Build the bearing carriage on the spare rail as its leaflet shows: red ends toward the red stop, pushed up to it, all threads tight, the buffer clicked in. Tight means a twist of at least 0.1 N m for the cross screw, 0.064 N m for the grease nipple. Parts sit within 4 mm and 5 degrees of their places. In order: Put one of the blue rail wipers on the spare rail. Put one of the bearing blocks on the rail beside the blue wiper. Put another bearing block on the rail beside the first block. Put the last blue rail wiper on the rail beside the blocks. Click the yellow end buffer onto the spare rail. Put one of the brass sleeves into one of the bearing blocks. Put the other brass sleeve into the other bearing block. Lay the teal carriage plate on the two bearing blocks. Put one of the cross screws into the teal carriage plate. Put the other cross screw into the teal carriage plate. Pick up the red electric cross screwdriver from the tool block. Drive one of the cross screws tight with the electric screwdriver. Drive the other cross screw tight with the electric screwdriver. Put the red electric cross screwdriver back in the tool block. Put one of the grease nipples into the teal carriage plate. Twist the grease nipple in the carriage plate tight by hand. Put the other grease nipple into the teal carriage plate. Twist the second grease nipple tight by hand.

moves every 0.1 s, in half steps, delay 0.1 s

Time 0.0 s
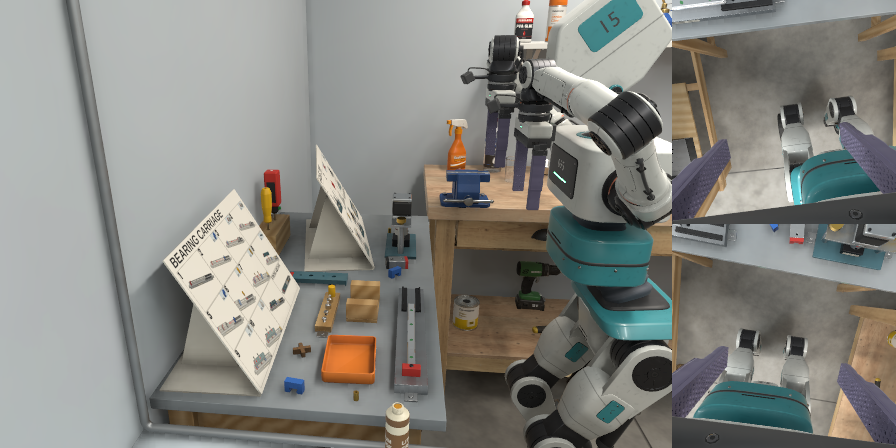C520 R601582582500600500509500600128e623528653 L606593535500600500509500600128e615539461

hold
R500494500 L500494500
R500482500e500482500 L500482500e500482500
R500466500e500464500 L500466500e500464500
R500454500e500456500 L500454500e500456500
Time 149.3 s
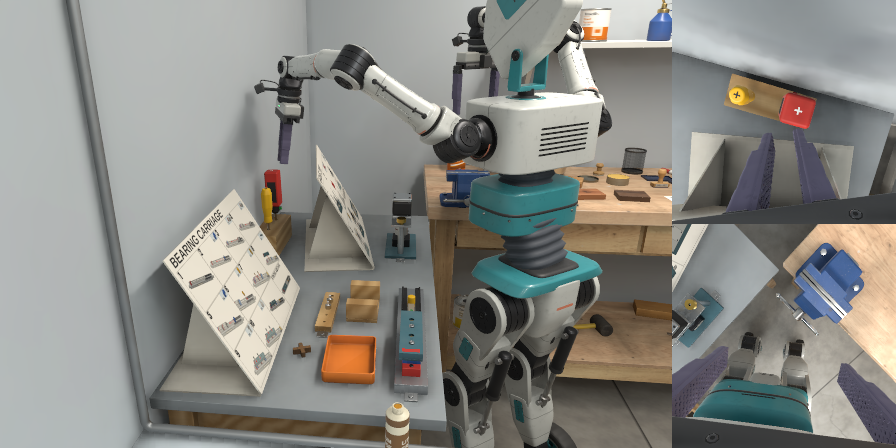C520 R605563662500600500588500548128e675510684 L460593633486599501471495596023e511523569

B500500536
R499500499 L499500496 B500500547
R499500499 B500500556
B500500563
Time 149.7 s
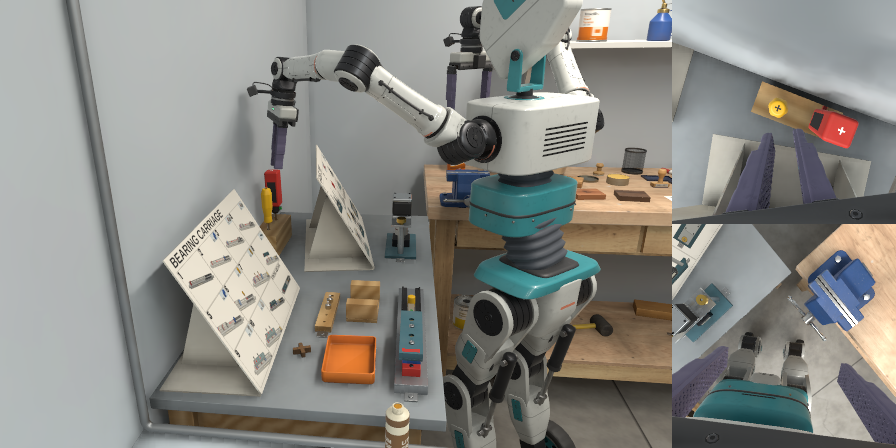C520 R597563658500600500581500558128e662510689 L456593612486599499460495591023e515523552

R499500499 B500500569
B500500573
L500500497 B500500575
B500500575
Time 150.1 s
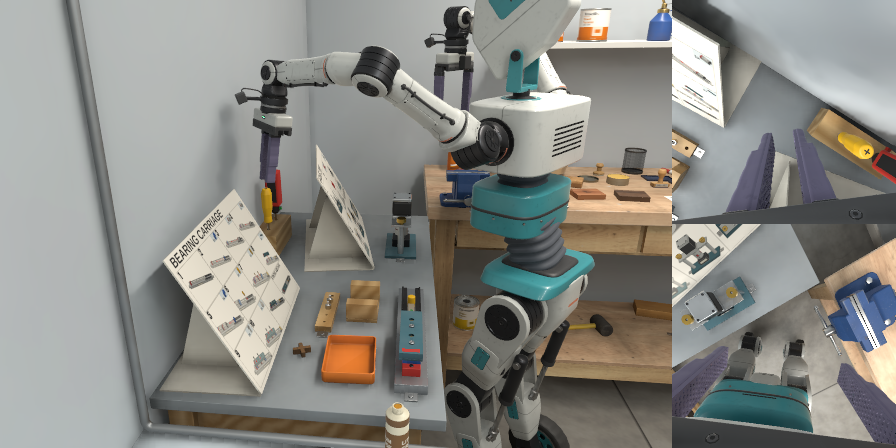C520 R583563649500600500567500574128e640510693 L456593573486599496441495581023e527523527

B500500573
B500500568
B500500562
L500500503 B500500554
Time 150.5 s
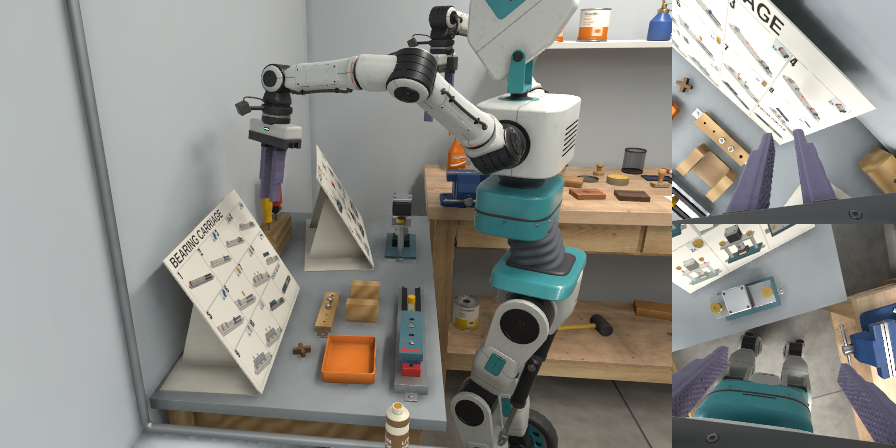C520 R572563636500600500549500587128e618510692 L464593534487599494425495566023e543523506

B500500545
B500500534
L499500501 B500500522
R500500503 B500500510
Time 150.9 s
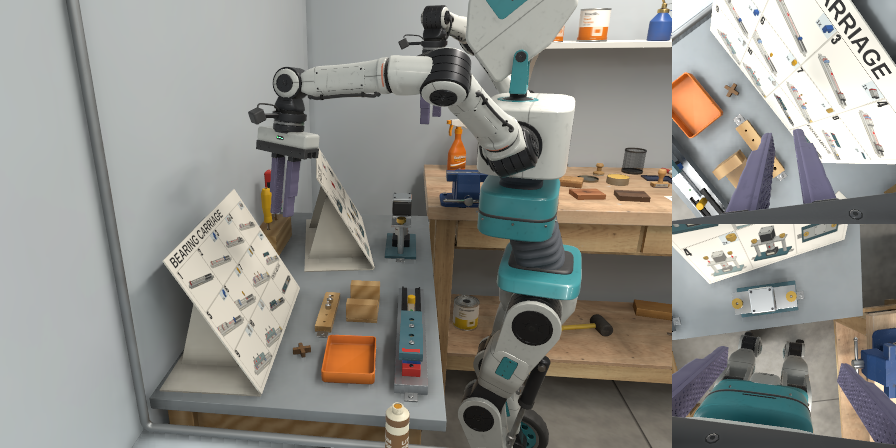C520 R567563628500600500537500593128e607510689 L473593513488599492417495556023e553523496

L499498504
hold
R501500501
hold
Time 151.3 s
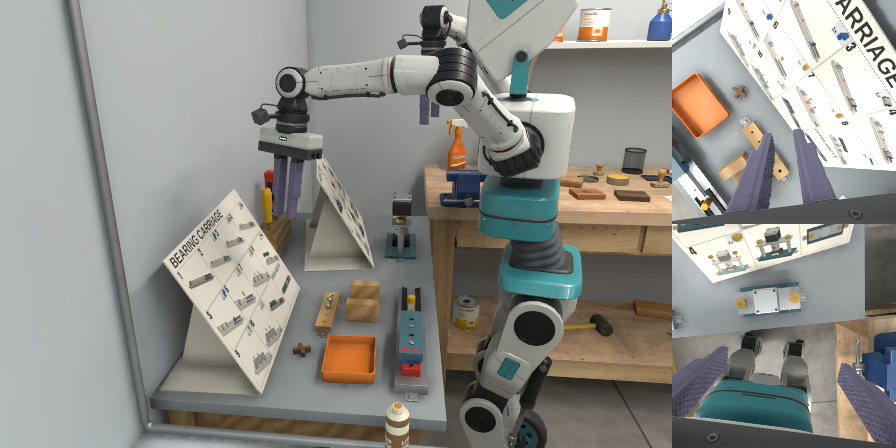C520 R566563628500600500537500593128e607510690 L473593513488599492417495555023e553523497

hold
hold
L506512503501492499500
L513528507503484500500
L520544509506474500500
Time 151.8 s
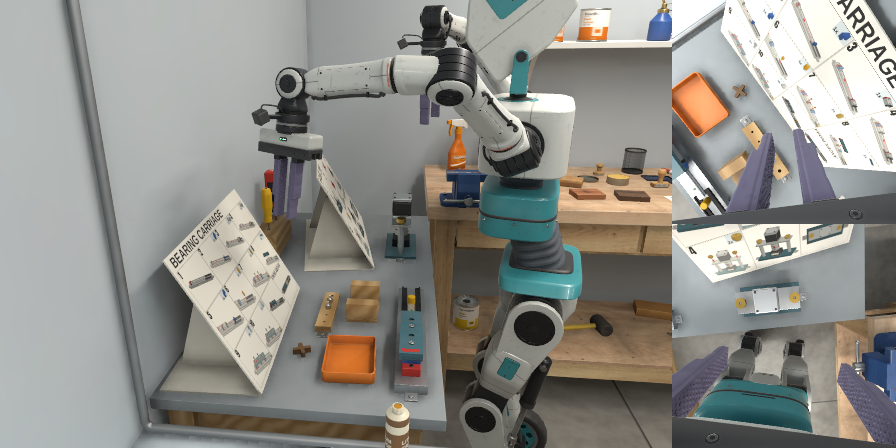C520 R566563628500600500537500593128e607510690 L474595513489599492414495551023e553523496

L525554512507466499500
L528560512506464497500
L529562513506464497500
L528562515507464499500
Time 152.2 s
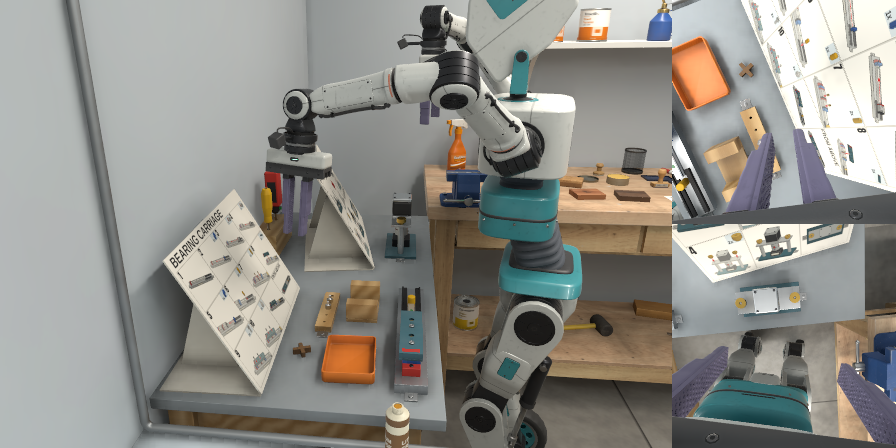C520 R566563628500600500537500593128e607510690 L480607515492599494404494528023e554524494

L528562515507464499500
L528562512506462497500
L528560512506462494500
L528560515507464496500
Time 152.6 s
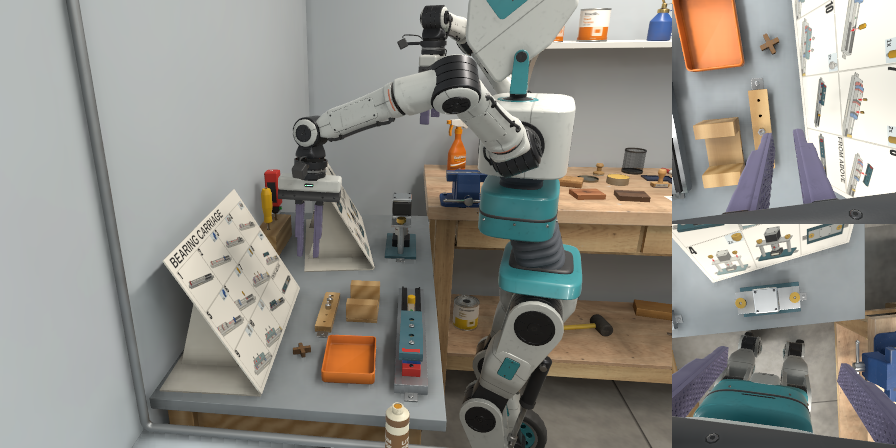C520 R566563628500600500537500593128e607510690 L486621518495600496400495499023e553526493

L528562515506464497500
L527560513503464497500
L525558512503466497500
L520552509503474497500
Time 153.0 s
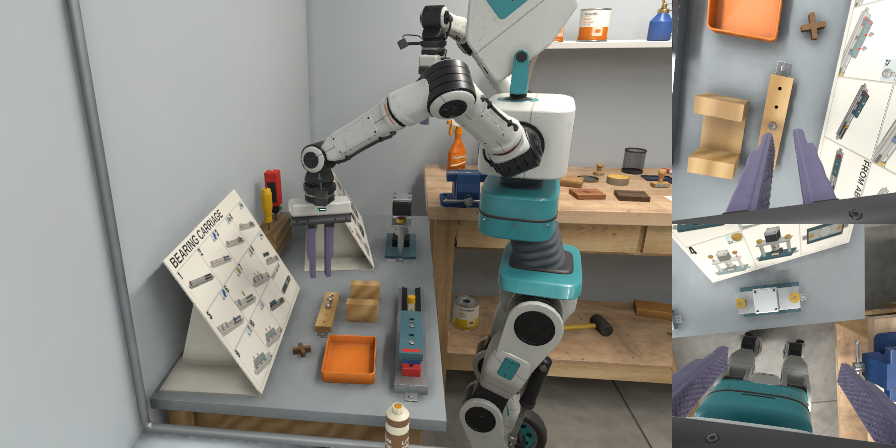C520 R566563628500600500537500593128e607510690 L492635522499600499404498471023e550528494

L514544506503484497500
L506524503501492499500
L501506501
hold
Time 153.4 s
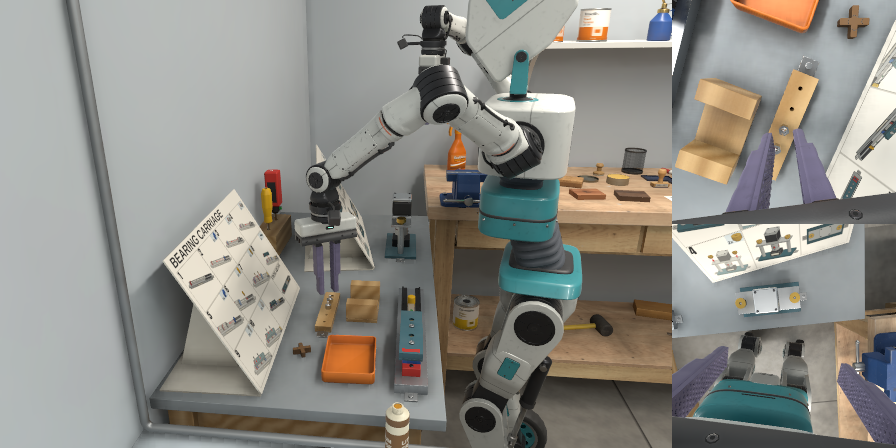C520 R566563628500600500537500593128e607510690 L495642523501600500408500461023e548530495

hold
hold
hold
L500512500500504500500
L500524500500506500500
